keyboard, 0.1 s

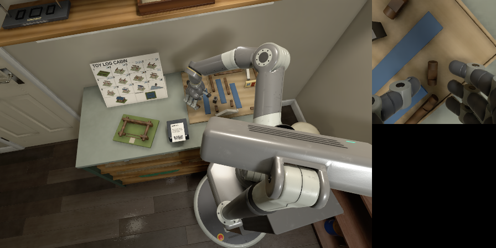R -11 1062 691, 0 100 0, -66 0 -75, 39, tips 0 -32 176, 30 29 178, 0 30 178, -30 30 178. Base. Camera 1137, -7 89 45, 100 7 0

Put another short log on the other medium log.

> x1 index 0 1 0
